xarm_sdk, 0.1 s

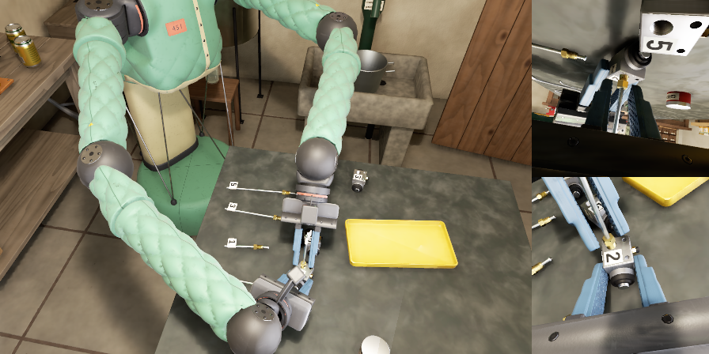R 988 -407 26, -21 81 -54, 97 24 0, 32. L 975 -378 57, 41 -62 -67, 84 55 0, 20. Camera 1232 -761 786, -47 50 -73, 72 69 0
right.set_servo_cartesian([988.5, -407.3, 26.2, -179.7, -57.1, 103.9])
right.set_gripper_position(245)
left.set_servo_cartesian([974.9, -377.7, 57.1, 179.6, 48.1, 123.1])
left.set_gripper_position(155)

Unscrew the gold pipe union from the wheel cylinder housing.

right.set_servo_cartesian([988.8, -406.2, 25.1, -180.0, -56.9, 104.1])
right.set_gripper_position(7)
left.set_servo_cartesian([976.1, -377.6, 55.9, 179.7, 48.0, 109.8])
